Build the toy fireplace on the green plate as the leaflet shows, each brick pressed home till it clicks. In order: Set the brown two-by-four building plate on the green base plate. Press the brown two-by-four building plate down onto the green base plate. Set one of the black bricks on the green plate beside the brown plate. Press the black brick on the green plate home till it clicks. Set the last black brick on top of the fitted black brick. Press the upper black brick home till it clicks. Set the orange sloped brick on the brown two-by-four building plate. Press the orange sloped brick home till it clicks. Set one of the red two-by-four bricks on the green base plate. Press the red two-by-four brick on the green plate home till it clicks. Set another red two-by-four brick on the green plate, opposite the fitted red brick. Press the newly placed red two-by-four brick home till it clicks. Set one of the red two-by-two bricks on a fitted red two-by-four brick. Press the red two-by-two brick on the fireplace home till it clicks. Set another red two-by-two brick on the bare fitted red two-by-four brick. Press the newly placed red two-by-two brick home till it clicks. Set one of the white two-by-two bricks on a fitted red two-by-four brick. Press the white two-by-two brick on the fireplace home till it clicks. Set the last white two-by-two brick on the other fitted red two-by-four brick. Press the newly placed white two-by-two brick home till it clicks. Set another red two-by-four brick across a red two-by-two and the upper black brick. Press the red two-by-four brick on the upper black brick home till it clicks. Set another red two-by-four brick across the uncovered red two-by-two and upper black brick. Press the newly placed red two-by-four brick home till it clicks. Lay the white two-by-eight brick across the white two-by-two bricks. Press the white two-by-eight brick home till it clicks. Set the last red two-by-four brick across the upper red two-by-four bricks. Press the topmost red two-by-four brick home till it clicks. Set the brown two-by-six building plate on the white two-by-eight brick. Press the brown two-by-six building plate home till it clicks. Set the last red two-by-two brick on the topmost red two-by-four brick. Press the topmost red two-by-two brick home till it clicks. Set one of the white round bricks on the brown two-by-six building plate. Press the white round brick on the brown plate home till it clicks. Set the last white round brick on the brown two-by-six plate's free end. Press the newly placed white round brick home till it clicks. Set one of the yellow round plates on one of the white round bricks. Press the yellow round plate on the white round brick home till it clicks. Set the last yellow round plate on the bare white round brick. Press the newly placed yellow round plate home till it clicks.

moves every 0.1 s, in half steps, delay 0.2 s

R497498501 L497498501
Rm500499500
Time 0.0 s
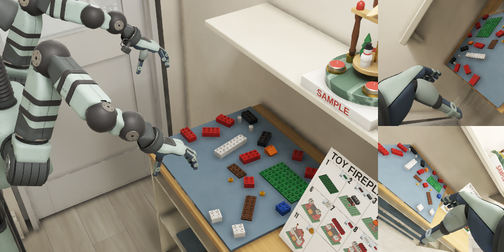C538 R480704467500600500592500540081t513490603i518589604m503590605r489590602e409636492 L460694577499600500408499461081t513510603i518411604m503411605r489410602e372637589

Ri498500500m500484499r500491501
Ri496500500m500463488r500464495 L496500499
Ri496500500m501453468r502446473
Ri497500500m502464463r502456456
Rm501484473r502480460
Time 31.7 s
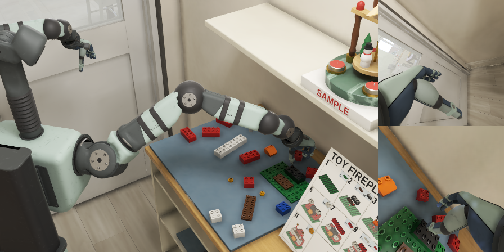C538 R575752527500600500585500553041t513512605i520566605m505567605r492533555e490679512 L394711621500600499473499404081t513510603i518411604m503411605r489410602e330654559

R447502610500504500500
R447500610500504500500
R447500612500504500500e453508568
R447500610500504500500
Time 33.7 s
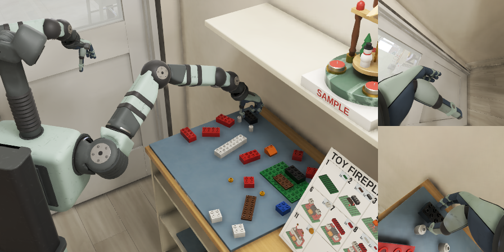C538 R544758598500600500590500545042t513512605i520566605m505567605r492534555e464684550 L394711621500600499473499404081t513510603i518411604m503411605r489410602e330654559

hold
hold
Rt500502500i500498500m500498500
Rt500505500i500495500m500495500
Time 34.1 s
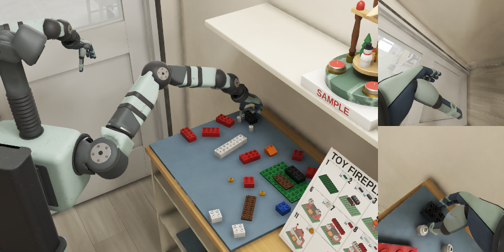C538 R544759598500600500590500545042t513512605i520566605m505567605r492533555e465685551 L394711621500600499473499404081t513510603i518411604m503411605r489410602e330654559

Rt500509500i500492500m500492500
Rt500511500i500490500m500490500
Ri500492500m500492500
Rt500505498i500498499m500499499
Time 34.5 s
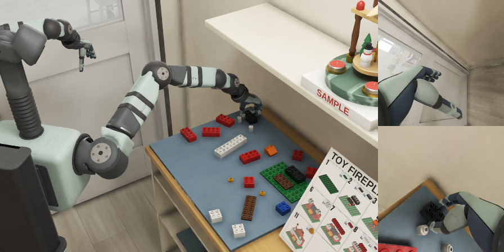C538 R544759598500600500590500544033t513516605i520562605m505562605r492533555e465685551 L394711621500600499473499404081t513510603i518411604m503411605r489410602e330654559

Rt501513496i499496498m500496497r500500498
Rt502520494i499493498m500493497
R498496498t502518495i499492498r500500497
R498482494t501518495i499490498m499491497
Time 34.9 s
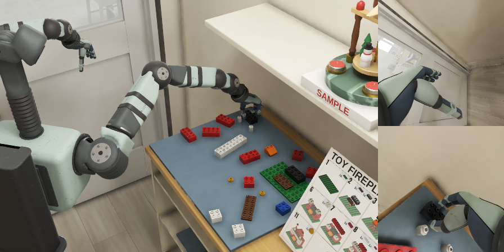C538 R544759598500600500590500544028t513519605i520559605m505560605r492534555e465685551 L394711621500600499473499404081t513510603i518411604m503411605r489410602e330654559

R502468486r500500498
R508454464r500500498
R517448438500498500500
R527460410m500491497r500500498
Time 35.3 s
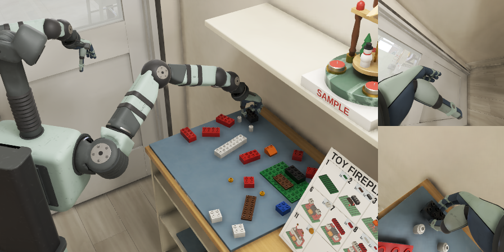C538 R544756597500600500590500545026t513520604i520559605m505559605r492534552e464683550 L394711621500600499473499404081t513510603i518411604m503411605r489410602e330654559

R535478390500498500500e522474462
R539490382500498500500t502518495r500501498e528480460
R539494380500498500500e536484454
R539494380500496500500e540488448
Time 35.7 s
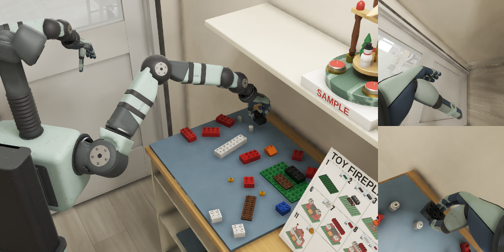C538 R550749579500600500589500546026t513520604i520559605m505559605r492534550e467675542 L394711621500600499473499404081t513510603i518411604m503411605r489410602e330654559

R539494380
R539494380500498500500r500501499
R537496380500498500500
R537500382500496500500
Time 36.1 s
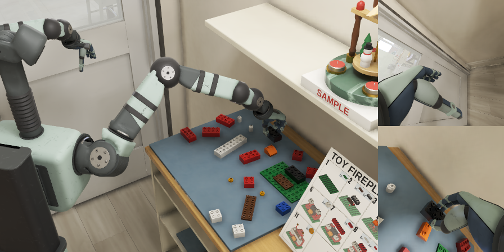C538 R559748553500600500588500548026t513520604i520559605m505559605r492535548e475672530 L394711621500600499473499404081t513510603i518411604m503411605r489410602e330654559

R537504386
R529510404500498498500
R521514426
R512510456
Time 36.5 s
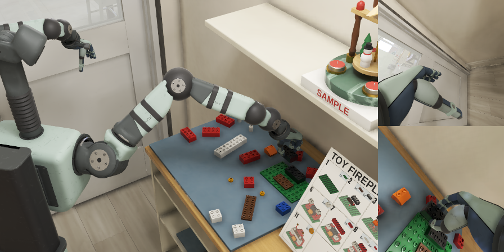C538 R568749527499600500586501550026t513520604i520559605m505559605r492535547e484673515 L394711621500600499473499404081t513510603i518411604m503411605r489410602e330654559

R504506480500500500500
R500502496
R498500498
hold
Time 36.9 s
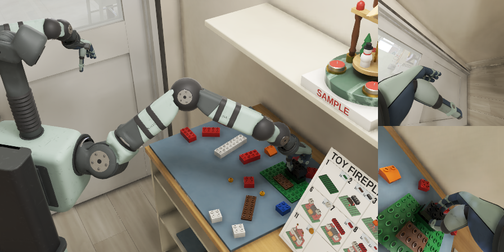C538 R572752517500600500586500551026t513520604i520559605m505559605r492535547e489676508 L394711621500600499473499404081t513510603i518411604m503411605r489410602e330654559

hold
R494500500
R492502500
hold
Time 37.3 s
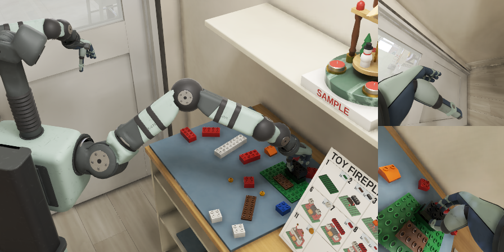C538 R572753516500600500586500551026t513520604i520559605m505559605r492535547e489676508 L394711621500600499473499404081t513510603i518411604m503411605r489410602e330654559

R498500500
R500502500
R500504498
R500504498
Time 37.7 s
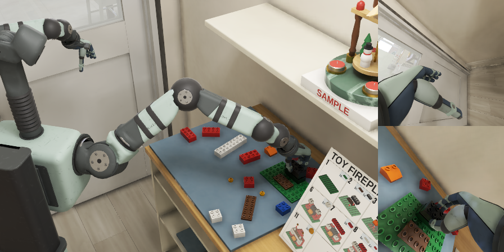C538 R571753517500600500586500551026t513520604i520559605m505559605r492535547e489676509 L394711621500600499473499404081t513510603i518411604m503411605r489410602e330654559

R498504498
R498506498
hold
hold
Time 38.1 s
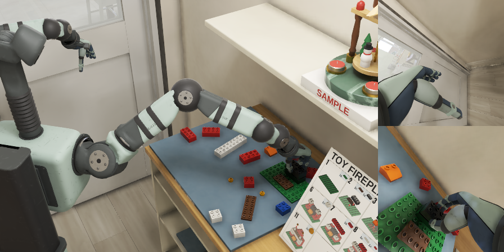C538 R571754517500600500586500551026t513520604i520559605m505559605r492535547e489676508 L394711621500600499473499404081t513510603i518411604m503411605r489410602e330654559

Rt501514497i499492498m500493498r500501500
R498504498t500505499i500497499m500498499r500501500
Rt500499500i500501500m500501500r500499500
Rr500499500
R498502498i500501500m500501500
Rt500499500i500501500m500501500
Rt500498500i500503500m500503500
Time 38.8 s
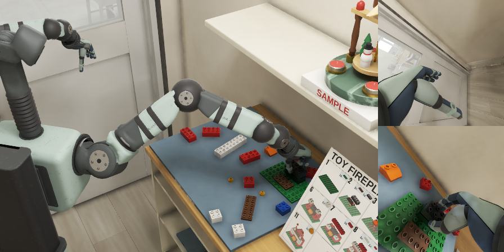C538 R572755517500600500586500551030t513518605i520560605m505560605r492535547e489677508 L394711621500600499473499404081t513510603i518411604m503411605r489410602e330654559

Rt500494500i500506500m500506500r500499502
Rr500499505
Rt500496500r500499506
hold
Rr500500503
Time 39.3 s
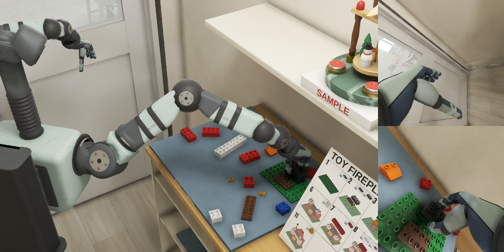C538 R572755517500600500586500551039t513513605i520565605m505565605r492534549e489677508 L394711621500600499473499404081t513510603i518411604m503411605r489410602e330654559

R496496498r500500502
R498486498
R498476498r500500501
R502470502
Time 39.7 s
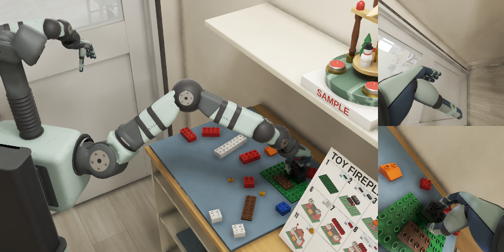C538 R572755517500600500586500551042t513512605i520566605m505567605r492534554e489676509 L394711621500600499473499404081t513510603i518411604m503411605r489410602e330654559

R508470506
R518480510
R522496514
R518504512
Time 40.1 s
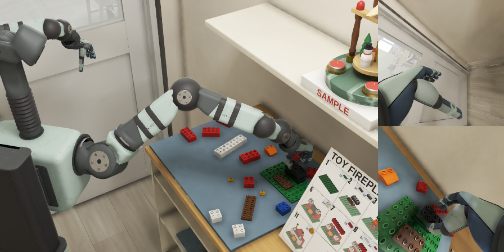C538 R573749517500600500586500551042t513512605i520566605m505567605r492534555e488675508 L394711621500600499473499404081t513510603i518411604m503411605r489410602e330654559

R512504508
R504506504
R500510500
R498516498
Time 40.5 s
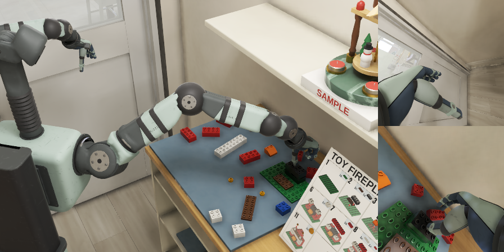C538 R577749520500600500586500551042t513512605i520566605m505567605r492534555e491678507 L394711621500600499473499404081t513510603i518411604m503411605r489410602e330654559

R496524498
R496530496t500501500
R498540496
R500540496500500502500
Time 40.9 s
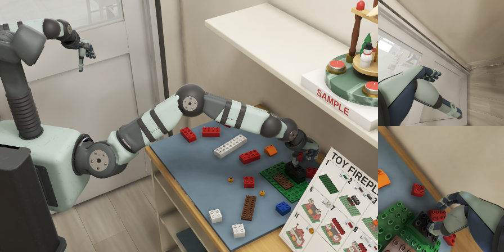C538 R577751520501600500586499551043t512511604i520566605m505567605r492534555e492680507 L394711621500600499473499404081t513510603i518411604m503411605r489410602e330654559

R502538494t503502501
R502522494t504502501
R502504492t504503501
R502500494t504503501
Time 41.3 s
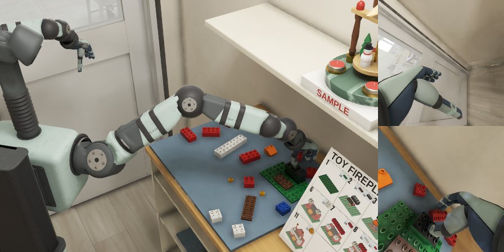C538 R577752521500600499586501551043t510510604i520566605m505567605r492534555e493681507 L393711621500600499473499404081t513510603i518411604m503411605r489410602e330654559

Rt503503501
hold
Rt502505500
R498500500
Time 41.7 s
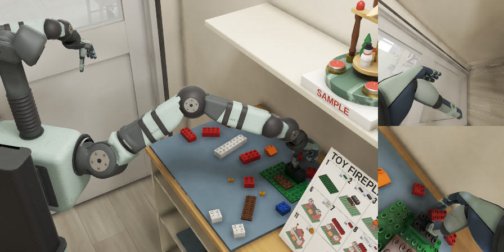C538 R578752520499600499586501551044t513510605i520566605m505567605r492534555e492680507 L395711621500600499473499404081t513510603i518411604m503411605r489410602e330654559

R498490500t501504500
R500480502
R500482502t500501499
Rt499498499
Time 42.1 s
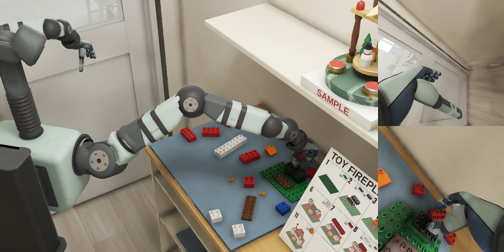C538 R578751520499600500586501551042t514512605i520566605m505567605r492534555e492680507 L394711621500600499473499404081t513510603i518411604m503411605r489410602e330654559

R496502500
R498512500t499498500
R498522498t499499500
R498526498
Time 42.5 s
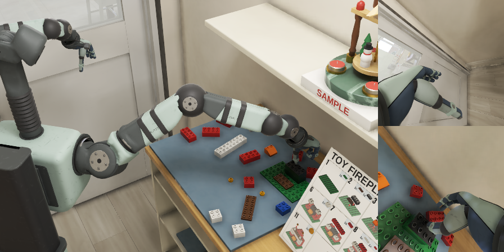C538 R578749521500600500586500551041t514513604i520566605m505567605r492534555e491679507 L394711621500600499473499404081t513510603i518411604m503411605r489410602e330654559

R496530498
R498540496
R500542496t501500501
Rt502498502
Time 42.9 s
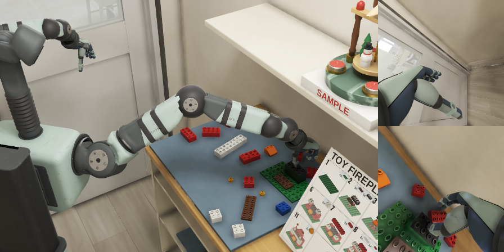C538 R578752521501600500586500551042t511512603i520566605m505567605r492534555e492681507 L393710621500600499473499404081t513510603i518411604m503411605r489410602e330654559

R502520492t503498502
R502500492t504497502
R500496494t504496502
hold
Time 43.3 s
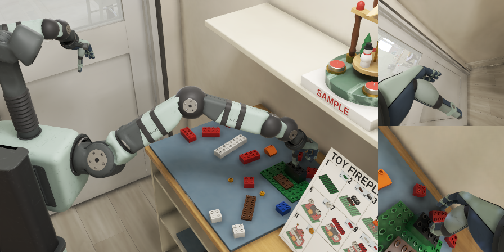C538 R578752521499600499586501551039t511515604i520566605m505567605r492534555e493682507 L393711621500600499473499404081t513510603i518411604m503411605r489410602e330654559

Rt502498501
hold
R496494500
R496474502t501499499
